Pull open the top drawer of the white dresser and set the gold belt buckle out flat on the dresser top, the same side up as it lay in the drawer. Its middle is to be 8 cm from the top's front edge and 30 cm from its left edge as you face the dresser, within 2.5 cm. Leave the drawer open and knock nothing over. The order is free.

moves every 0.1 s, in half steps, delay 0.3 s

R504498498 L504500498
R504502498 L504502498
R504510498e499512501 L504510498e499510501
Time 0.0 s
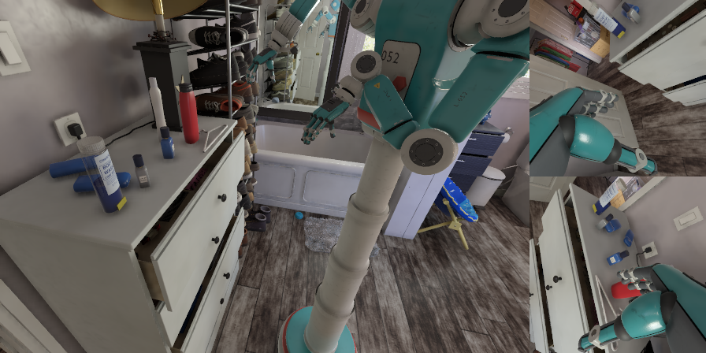C533 R499540444500600500408500460063t510492581i514569582m503570583r492570580l481569568e549470472 L534556381500600499592500540063t510508581i514431582m503430583r492430580l481431568e580547352

R504520498e500524500 L504520498e496522502
R504530498e499534499 L504530498e496534502
R504540498e499544501 L501540499e499540501
R504550498e497554506 L501550499e503544500
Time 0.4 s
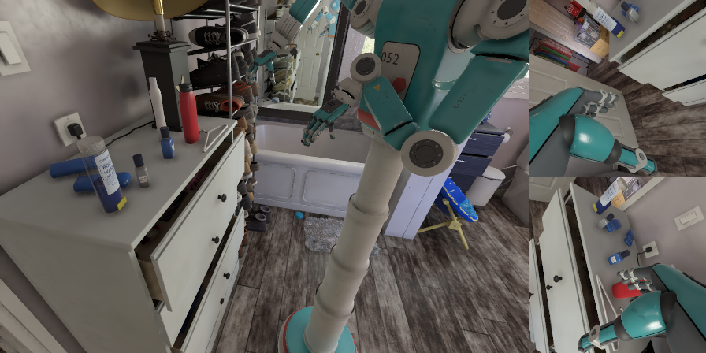C533 R499542444500600500408500460063t510492581i514569582m503570583r492570580l481569568e549471472 L534557381500600499592500540063t510508581i514431582m503430583r492430580l481431568e580548352

R504552498e497556506 L504552498e503544500
R504548498e497552503 L504548498e501544499
R506544497e499546501 L504544498e499542501
R506540497e499540499 L504538498e497542503
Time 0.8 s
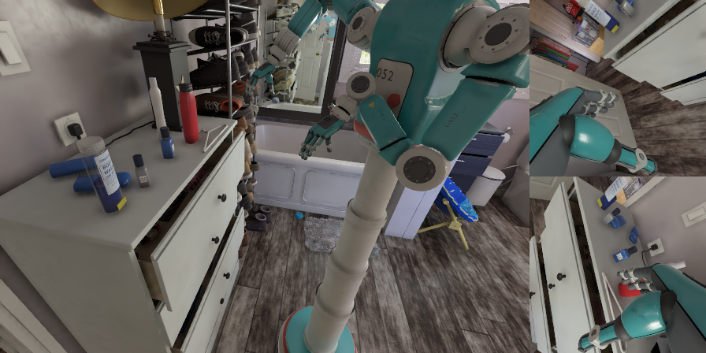C533 R499550444500600500408500460063t510492581i514569582m503570583r492570580l481569568e549480473 L534565380500600499592500540063t510508581i514431582m503430583r492430580l481431568e580556351

R504540498e499540499 L503540500e497542503
R504542498e497544500 L501542499e499542501
R504540498e499542499 L501540499e499542501
R504538498e499540499 L504538498e497542503
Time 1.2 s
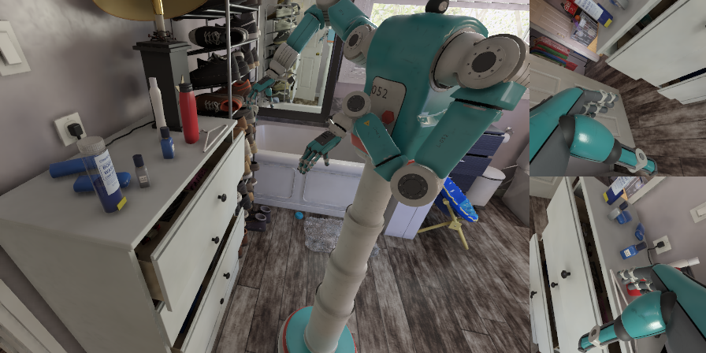C533 R499560444500600500408500460063t510492581i514569582m503570583r492570580l481569568e549490473 L534576381500600499592500540063t510508581i514431582m503430583r492430580l481431568e581565351

R504540498e499542499 L504540498e497542503
R504542498e497546500 L504542498e499542501
R504540498e499542499 L504540498e499542501
R504540498e499540499 L503540500e497542503
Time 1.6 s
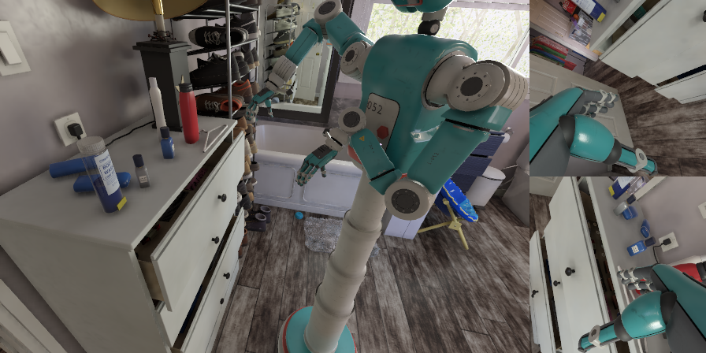C533 R499569444500600500408500460063t510492581i514569582m503570583r492570580l481569568e549499473 L534585381500600499592500540063t510508581i514431582m503430583r492430580l481431568e581574351

R504540498e499542499 L503540500e497542503
R504538498e499542499 L503540497e497542503
R504542498e497544500 L503542497e500544503
R504542498e497544500 L504542498e499544501
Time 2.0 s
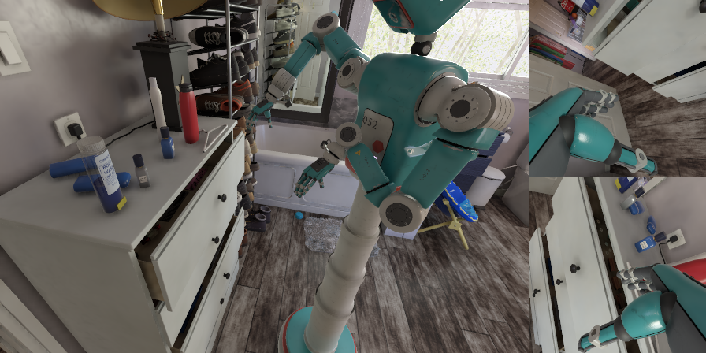C533 R499578444500600500408500460063t510492581i514569582m503570583r492570580l481569568e550507473 L534594381500600499592500540063t510508581i514431582m503430583r492430580l481431568e581583352

R504542498e499544499 L503542500e497544503
R504540498e499540499 L503540500e497544503
R504534498e498534496 L503534500e495542506
R503524497e500524492 L504524498e492536506
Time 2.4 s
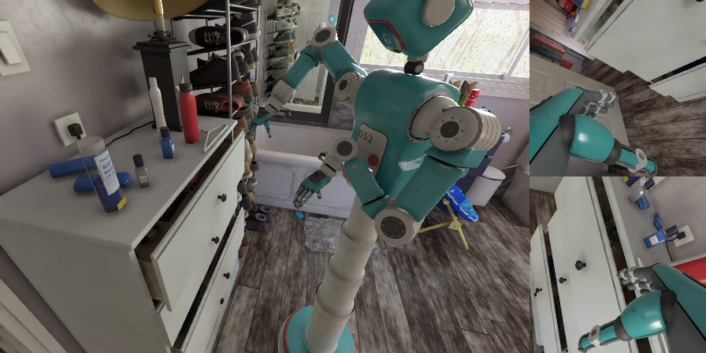C533 R499587444500600500408500460063t510492581i514569582m503570583r492570580l481569568e550516473 L534603380500600499592500540063t510508581i514431582m503430583r492430580l481431568e581592352

R503512497e500514494 L503514497e494522503
R504504498e499506499
L503500500
hold
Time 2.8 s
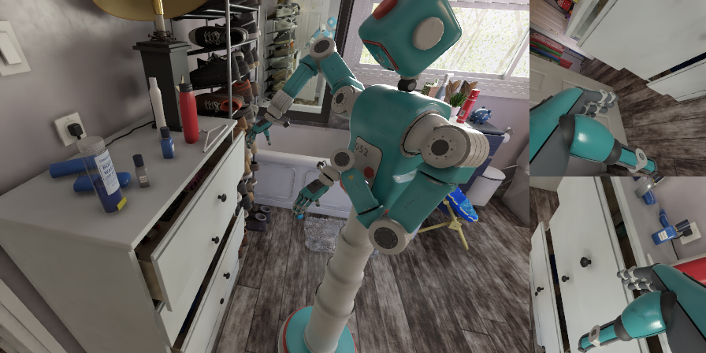C533 R499594444500600500408500460063t510492581i514569582m503570583r492570580l481569568e550523472 L534609380500600499592500540063t510508581i514431582m503430583r492430580l481431568e580601352

hold
hold
R500506494503496506500 L504500496
R497514489509490511500 L505502491
R494522483512486517500 L507504487
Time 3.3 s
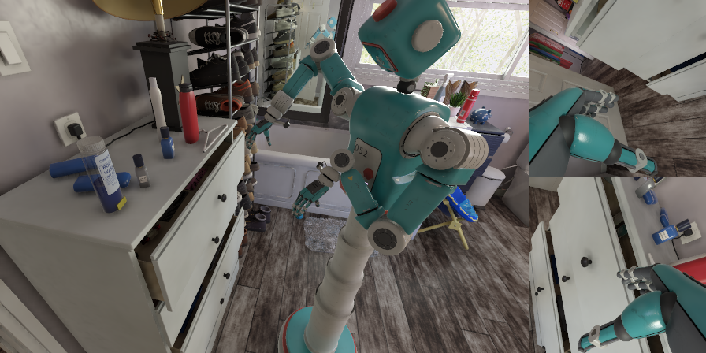C533 R499594444500600500408500460063t510492581i514569582m503570583r492570580l481569568e550524472 L534609381500600499592500540063t510508581i514431582m503430583r492430580l481431568e580602353

R491526480515482519500 L508506480
R486530476518480522500 L509506473
R485534472519480523500 L512508467
R482536469521478525500 L514510461
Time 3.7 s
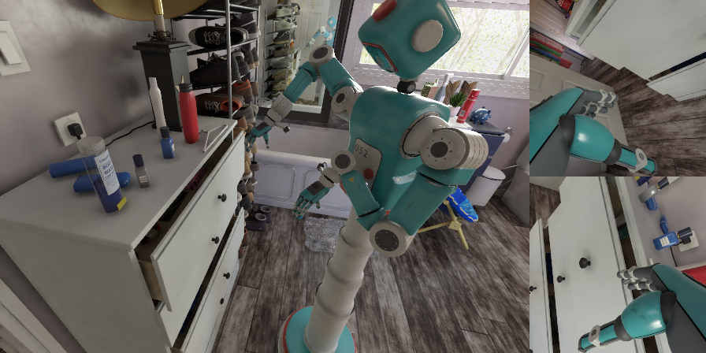C533 R498597442493600505411496455063t510492581i514569582m503570583r492570580l481569568e550530475 L535610379500600499592500540063t510508581i514431582m503430583r492430580l481431568e581602351

R481538468521478525500 L516512457
R479540467521478525500 L515512454
R478544463521478525500 L517514450
R475548460521478525500 L518516448
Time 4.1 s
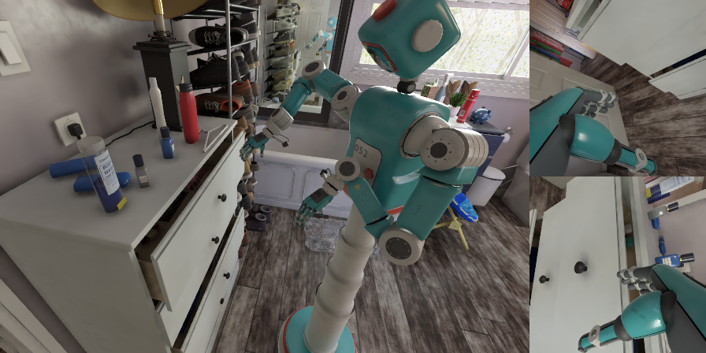C533 R493604437476596516420489441063t510492581i514569582m503570583r492570580l481569568e545542476 L536611373500600499592500540063t510508581i514431582m503430583r492430580l481431568e585602346

R475552460521478525500t500505501i500496501m500495500r500495500l500497502 L518516446
R478552463521478525500i500495501 L518514446e535476448
R479550467519478523500t500506500i500494500m500495500r500495500l500496502 L518514446
R482542475519478523500t500505500i500496500m500495500r500495500l500496502 L518514448
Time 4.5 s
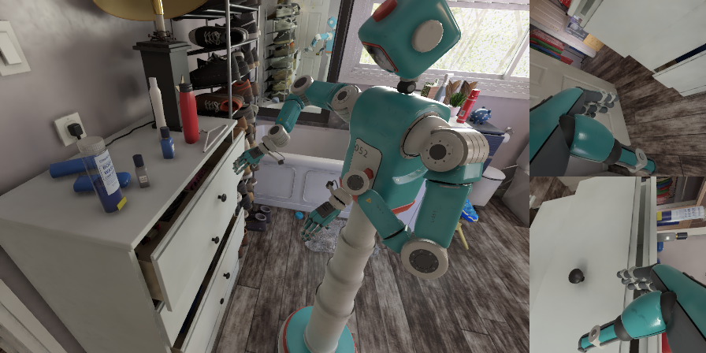C533 R487613430456587524433486427063t510492581i514569582m503570583r492570580l481569568e537554473 L539614363500600499592500540063t510508581i514431582m503430583r492430580l481431568e593600337

R488534483518478525500t500504500i500496500m500495500r500495500 L517514450
R494522489519478523500t500507501i500497501m500497500l500497501 L517512453
R498512490519476523500t501525498i500487500m500493500 L517512456
R497512492519476523500t500509500i500496500m500498500 L513512460
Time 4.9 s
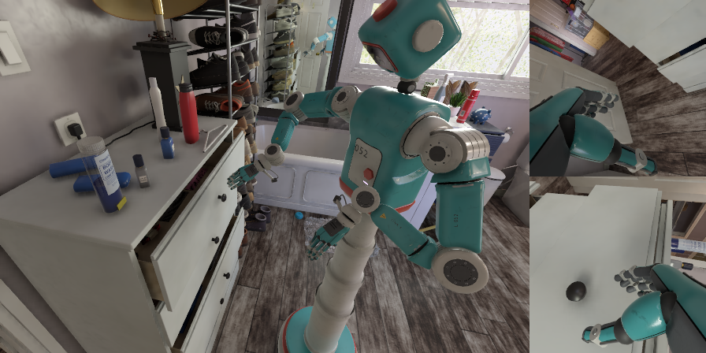C533 R482623423438574527448487416054t510499582i514563583m503564583r492564580l481564570e532566467 L542618351500600499592500540063t510508581i514431582m503430583r492430580l481431568e601595327

R494516492519478523500t502523495i500488499m500492499 L512510464
R493520493516480521500t500486500i500507499m500502500l501499501 L510508471
R494522495513484518500m500503500 L509504478
R496518496512488514500t499482501l500499500 L508504486
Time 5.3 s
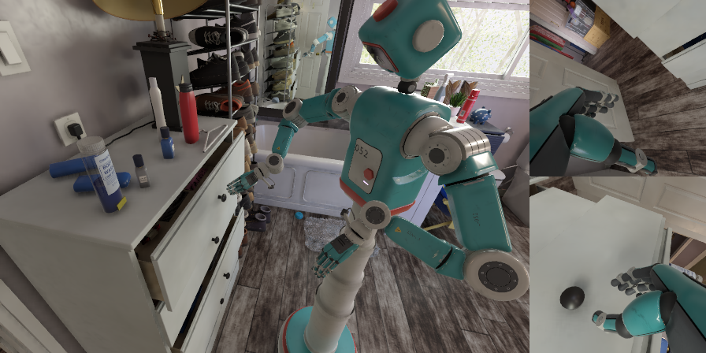C533 R480626421424560525463491408033t510513583i514555584m503558583r492560580l481561571e532571464 L545620343500600499592500540063t510508581i514431582m503430583r492430580l481431568e607588320

R497510497509490511500i500503500l500501500 L504502490
R499504499
R501500499501498501500l500501500 L503500500
hold
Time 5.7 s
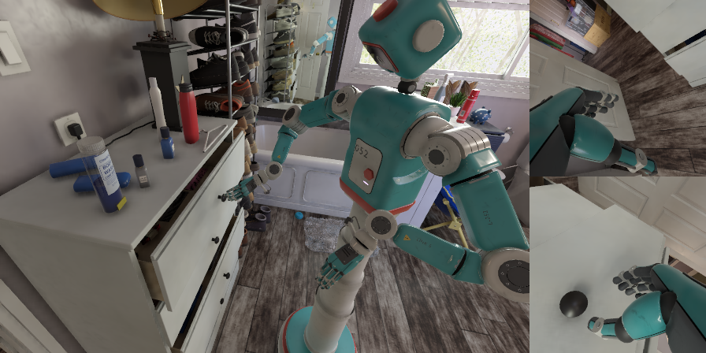C533 R478631420413545520477499403045t510505582i514559583m503559583r492560580l482560572e532576461 L546622337500600499592500540063t510508581i514431582m503430583r492430580l481431568e609584317

L503500500
hold
R501500501
hold
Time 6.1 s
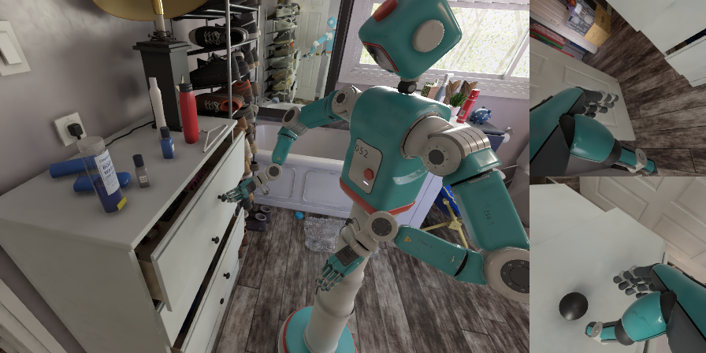C533 R477631419411542519480500402047t510502582i514560583m503560583r492560580l482561571e532576460 L546622337500600499592500540063t510508581i514431582m503430583r492430580l481431568e610584316

L504498501
R503498500
hold
hold
R488510507
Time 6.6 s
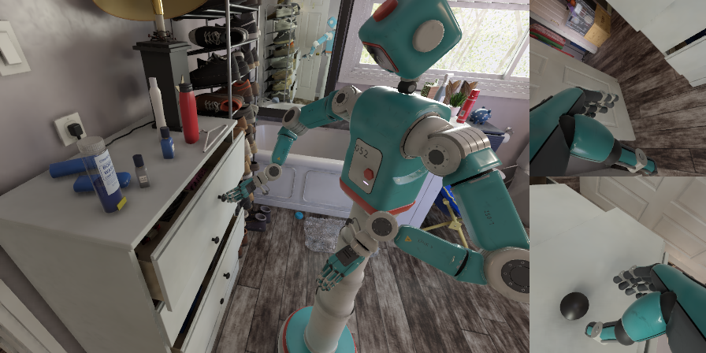C533 R477631419411542519479500402047t510502582i514560583m503560583r492560580l482561571e532576460 L546622337500600499592500540063t510508581i514431582m503430583r492430580l481431568e610583316

R474520514
R467526515 L503500500
R467526515t500505500i500495500m500495500r500495500l500496501
R469520512l500495501
R476512508m500495500r500495500l500495500
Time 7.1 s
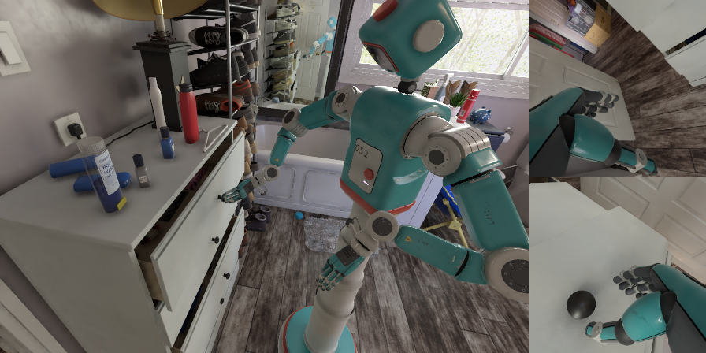C533 R474633421411542519479500402047t510502582i514560583m503560583r492560580l482561571e532578459 L547622337500600499592500540063t510508581i514431582m503430583r492430580l481431568e610583316

R487506505t500504500m500499500l500498500
Rt501513499i500494500m500497500
Rt501522495i500488498m500494499
Rt501522494i500487498m500492499r500493500l500494500
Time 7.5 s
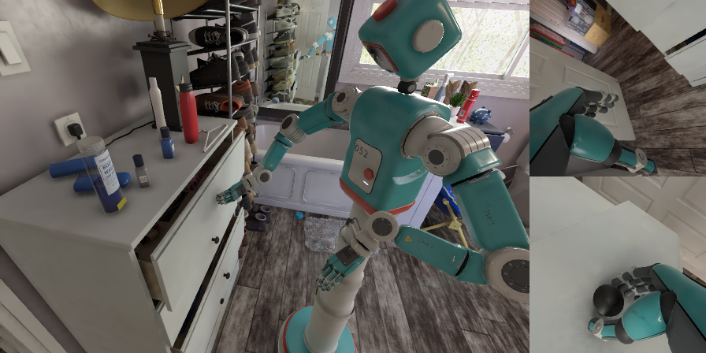C533 R468638423411542519480500402039t510507582i514555583m503555583r492556580l482556572e530581454 L547622337500600499592500540063t510508581i514431582m503430583r492430580l481431568e610583316

Rt502523492i500489498m500493499
Rm500496499r499491500
Rt504524491i499488497m500493499r499487500l500493500
hold
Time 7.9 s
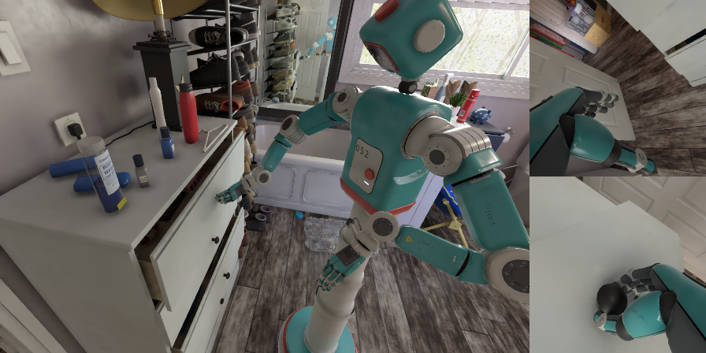C533 R467638424411542518480500402025t510514582i514547582m503551582r492556580l482556572e530581453 L547622337500600499592500540063t510508581i514431582m503430583r492430580l481431568e610583316

Rt504525490r499490500l500495500
Rr499495501
Rt504526489r499498501
R505498494t504525490r499494500
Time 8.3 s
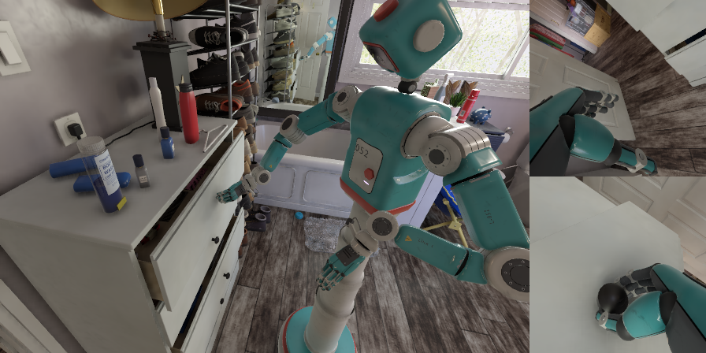C533 R467638424411542518480500402017t509516581i513544582m503542581r493550580l482546572e530581453 L547622337500600499592500540063t510508581i514431582m503430583r492430580l481431568e609584316

R517498494
R532498489
R549498486
R564496481
R574496479
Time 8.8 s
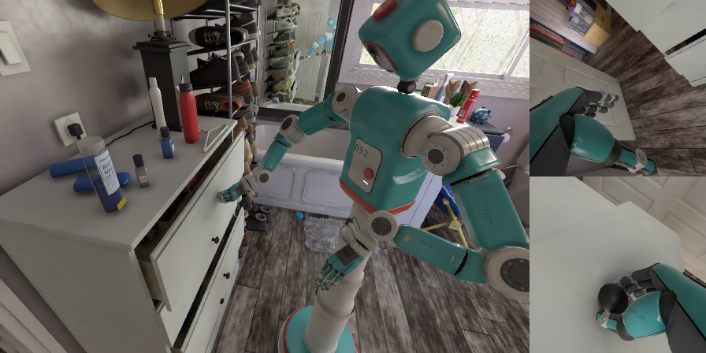C533 R468638424411542518480500402017t508516582i513545582m503541581r492545580l482544572e530581454 L546622337500600499592500540063t510508581i514431582m503430583r492430580l481431568e610583316

R583498479
R588498476
R593498474
R595498474500498500500
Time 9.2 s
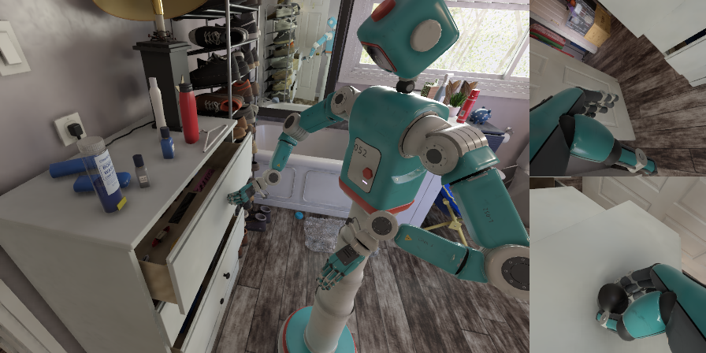C533 R477638422411542519479500402017t508516582i513545582m503541581r492542580l482544572e534581458 L547622337500600499592500540063t510508581i514431582m503430583r492430580l481431568e610583316

R595498477500496500500
R595496477500496500500
R588496479
R581498480
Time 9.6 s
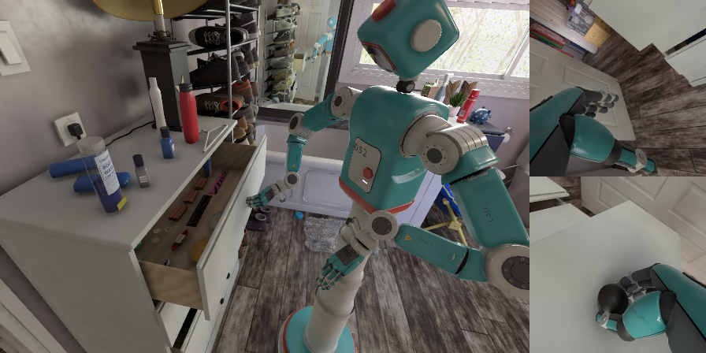C533 R496638419411542518480500402017t508515582i513544582m503540581r492542580l482544572e539581462 L547622337500600499592500540063t510508581i514431582m503430583r492430580l481431568e610583316

R570498484500498500500
R559498487500496500500
R546498489
R535498489
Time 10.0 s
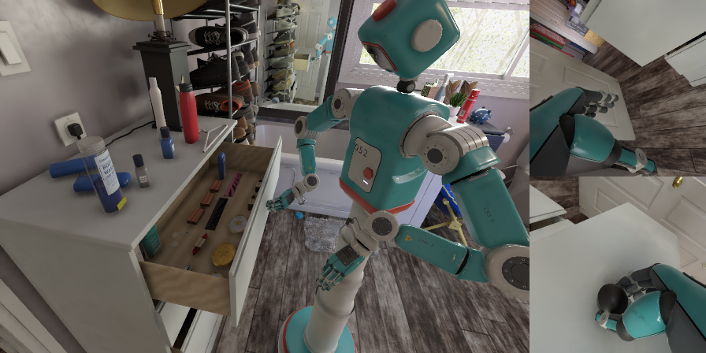C533 R513638415411542517482500402017t508515582i513544582m503540581r492542580l482544572e544584463 L547622337500600499592500540063t510508581i514431582m503430583r492430580l481431568e610583316

R524498492
hold
hold
hold
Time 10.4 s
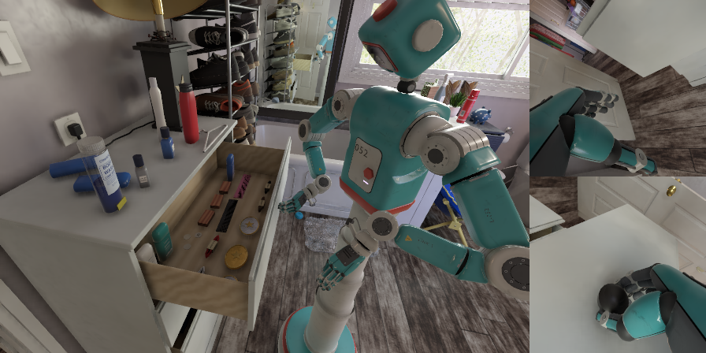C533 R522638414410542515483500401017t508516582i513544582m503540581r492542580l482544572e547585462 L547622337500600499592500540063t510508581i514431582m503430583r492430580l481431568e610583316

R501498499
L503500497
hold
hold
Rt502515495i501493498
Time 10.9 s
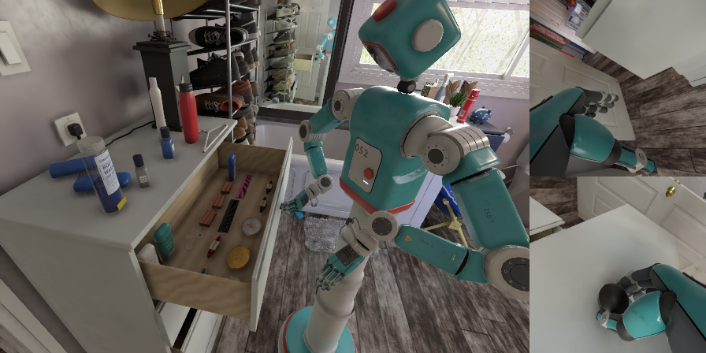C533 R523638414410542515484500401016t508516581i513544582m503540581r492542580l482544572e548586463 L547622337500600499592500540063t510508581i514431582m503430583r492430580l481431568e610583316

Rt500503500i500499500
Rt500498500i500502500m500502500r500502500l500502500
Rt500496500i499503500m500504500r500504500l500504500
Rt501493500i500508500m500509501r500508500l500511500
Rt501489500i500510500m500513501r500514501l500512500
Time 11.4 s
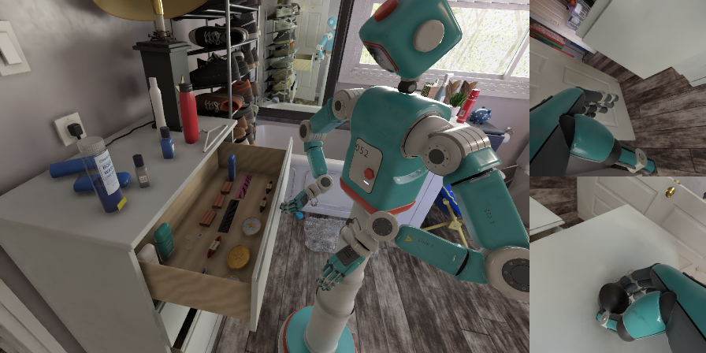C533 R523638414410542515484500401017t508516581i513545582m503540581r492542580l482544572e548585463 L547622337500600499592500540063t510508581i514431582m503430583r492430580l481431568e610583316

Rt502491500i501508500m500511501r500514500
Rt501496500m500507501r500514499
R501500501m500504501r500508499l500502500
Rr500500501
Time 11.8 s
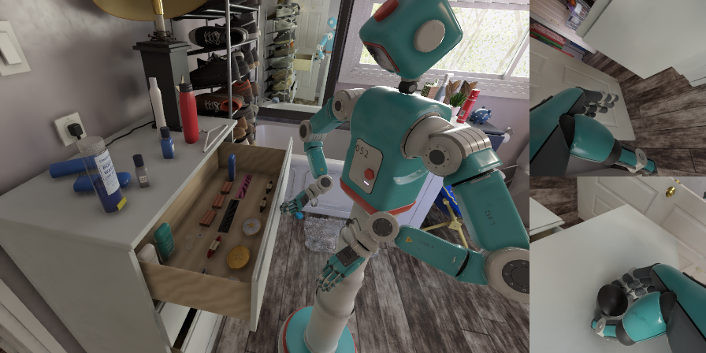C533 R523638413410542515483500401036t509506582i513554582m503551582r492552580l481556572e548585463 L547622336500600499592500540063t510508581i514431582m503430583r492430580l481431568e610583316

R506492497497500500500m500501500r500496501
R515470490491500495500
R519454482485500489500
R516448474480496484500r500499500
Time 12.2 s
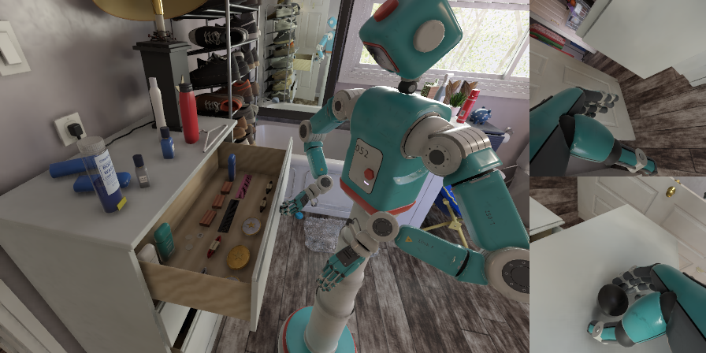C533 R523638413410542515483500401042t510504582i514556582m503557583r492562580l481559572e548585463 L547622336500600499592500540063t510508581i514431582m503430583r492430580l481431568e610583316

R509452470478492479500
R502458469478488477500
R496464466478484474500
R493468466476482472500
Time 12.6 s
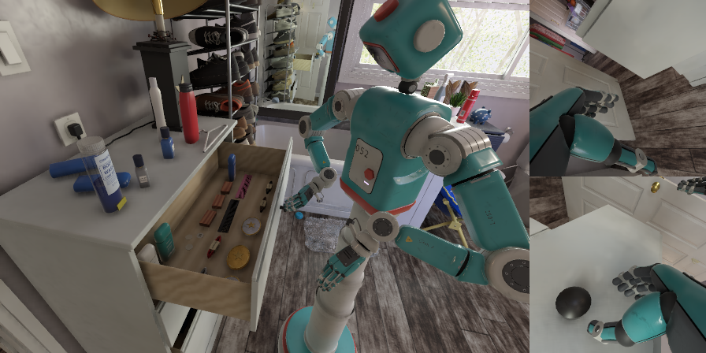C533 R526629409414551508485490402042t510504582i514556582m503557583r492558580l481559572e547582465 L547622336500600499592500540063t510508581i514431582m503430583r492430580l481431568e610583316

R493470466476482472500
R495472465478482474500
R495474465478482474500
R495476465478482474500
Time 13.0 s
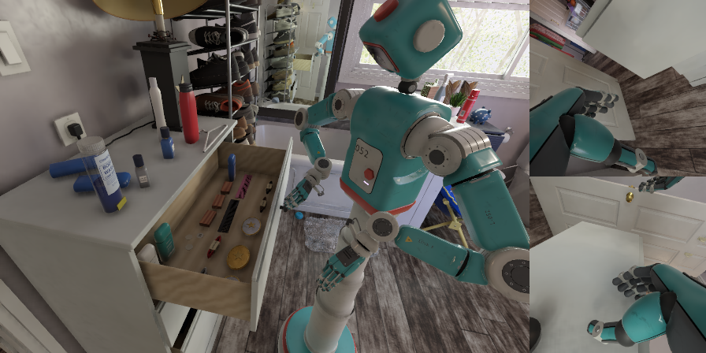C533 R525623401426567489492476403042t510504582i514556582m503557583r492557580l481559572e543577467 L547622336500600499592500540063t510508581i514431582m503430583r492430580l481431568e610583316

R496478463478482474500
R497478462478480474500
R496478461479480475500
R493476458481480474500
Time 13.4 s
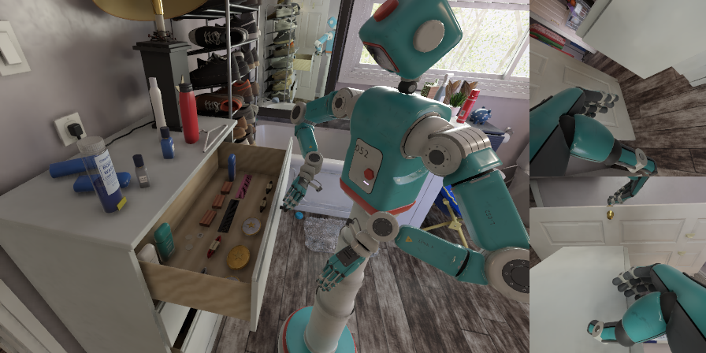C533 R524618393443576469499462408042t510504582i514556582m503557583r492557580l481559572e539573468 L547622336500600499592500540063t510508581i514431582m503430583r492430580l481431568e610583316

R489472459483484471500
R483468465489490465500
R476462472496496463500
R474460481502504463500
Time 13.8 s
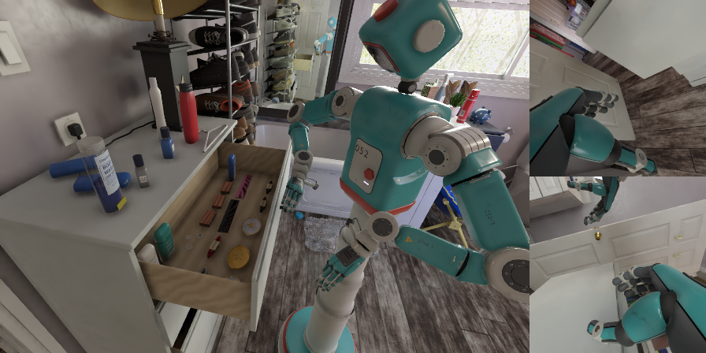C533 R523613384464579451503448414042t510504582i514556582m503557583r492557580l481559572e536573466 L547622336500600499592500540063t510508581i514431582m503430583r492430580l481431568e610583316

R473462488504508463500
R473464494507510463500
R472466495509512464500
R472472495507516466500
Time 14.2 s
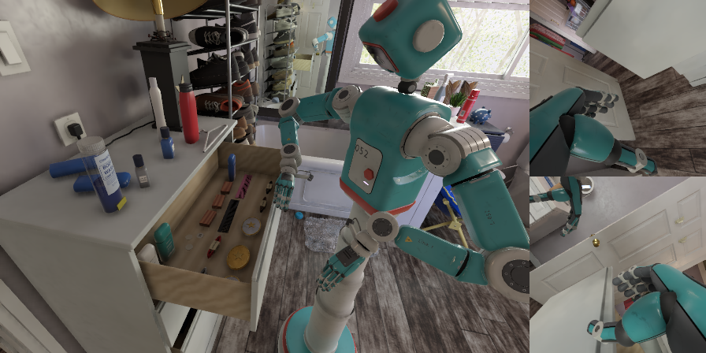C533 R518606379486585449489447416042t510504582i514556582m503557583r492557580l481559572e528568462 L547622336500600499592500540063t510508581i514431582m503430583r492430580l481431568e610583316

R472480498509518467500
R475488501509520467500
R477494504509524470500
R479500505508526471500
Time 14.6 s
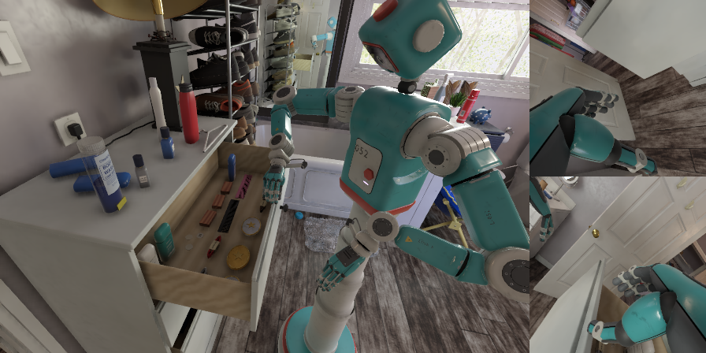C533 R513600378504589454469457415042t510504582i514556582m503557583r492557580l481559572e522559459 L547622336500600499592500540063t510508581i514431582m503430583r492430580l481431568e610583316

R479506508508526474500
R479510508509528476500e491488489
R479508508509528476500e490484485
R478508506510528474500
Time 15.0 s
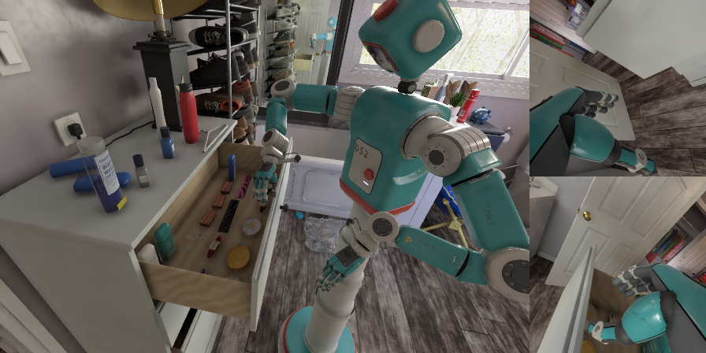C533 R508599379516589458447472420042t510504582i514556582m503557583r492557580l481559572e519553457 L547622336500600499592500540063t510508581i514431582m503430583r492430580l481431568e610583316

R476508505512528476500
R476510505513528477500
R475510504513528477500
R473508502513528477500e488492478
